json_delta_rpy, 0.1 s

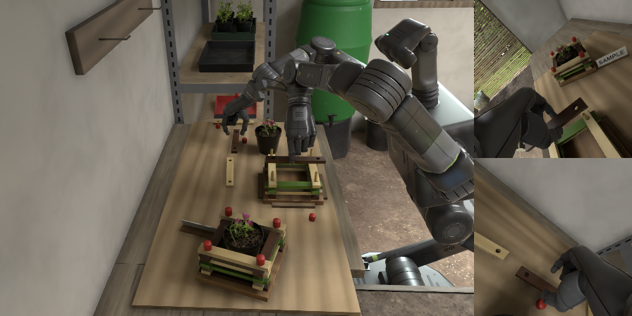R 621 -216 64, 0 1 -100, 100 -2 0, 20, tips 15 22 124, 15 72 126, 6 43 74, -10 40 66, -21 39 60. L 454 98 157, -1 0 -100, -4 -100 0, 7, tips 16 -31 124, 15 -63 125, 7 -45 63, -10 -43 56, -22 -42 51. Base. Camera 564 981 709, 4 -85 -53, -100 -3 -2

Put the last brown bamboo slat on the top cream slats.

{"right": {"position": {"x": 0.3, "y": 0.5, "z": -11.4}, "grip": 0.17, "thumb": {"thumb_x": 0.0, "thumb_y": -3.9, "thumb_z": 0.0}, "index": {"index_x": -1.0, "index_y": 2.8, "index_z": 1.0}, "middle": {"middle_x": 0.0, "middle_y": 1.0, "middle_z": 1.0}, "ring": {"ring_x": 1.1, "ring_y": -0.3, "ring_z": 0.1}, "little": {"little_x": 0.0, "little_y": 1.0, "little_z": 1.0}}, "left": {"position": {"x": 1.1, "y": -0.4, "z": -8.0}, "rotation": {"roll": -0.4, "pitch": 0.2, "yaw": -0.5}, "grip": 0.00, "thumb": {"thumb_x": -1.7, "thumb_y": 0.2, "thumb_z": 0.1}}}
